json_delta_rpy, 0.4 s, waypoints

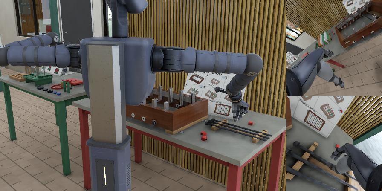R 513 -508 76, 0 1 -100, 90 -45 0, 17, tips 15 31 125, 23 63 125, 6 63 126, -10 40 66, -21 40 59. L 340 419 333, 0 0 -100, -95 30 0, 96, tips 15 12 123, 21 -106 124, 4 -106 125, -13 -107 122, -28 -104 102. Base. Camera -1161 -470 683, 92 28 -28, 29 -96 -1

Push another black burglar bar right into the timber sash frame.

{"right": {"position": {"x": 3.2, "y": -3.9, "z": -45.5}, "rotation": {"roll": -0.7, "pitch": 0.1, "yaw": 0.0}, "thumb": {"thumb_x": 0.1, "thumb_y": -0.6, "thumb_z": -0.9}, "index": {"index_x": 0.0, "index_y": -0.1, "index_z": 0.0}, "middle": {"middle_x": 0.0, "middle_y": -0.1, "middle_z": 0.0}, "ring": {"ring_x": 0.0, "ring_y": -0.1, "ring_z": 0.0}, "little": {"little_x": -0.6, "little_y": 0.0, "little_z": -0.6}}, "left": {"position": {"x": 0.4, "y": 0.0, "z": -0.2}}}
